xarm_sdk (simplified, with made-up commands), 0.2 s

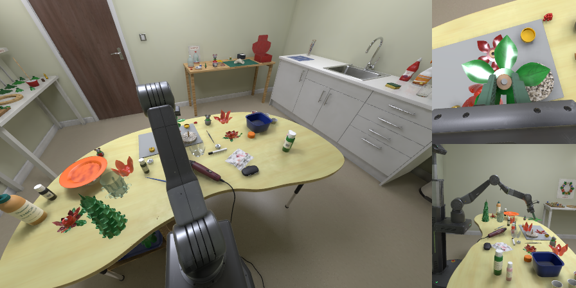R 840 86 176, 44 1 -90, 0 -100 -1, 25. Base. Camera -85 -17 738, 73 -15 -66, -20 -98 0
arm.set_servo_cartesian([840.1, 86.2, 175.8, -179.6, -26.2, -0.2])
arm.set_gripper_position(194)
base.move(0.0, 0.0, 0.0)

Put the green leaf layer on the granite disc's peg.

arm.set_servo_cartesian([831.0, 39.4, 149.5, -180.1, -25.9, -3.2])
arm.set_gripper_position(174)
base.move(-0.1, -0.2, 0.0)
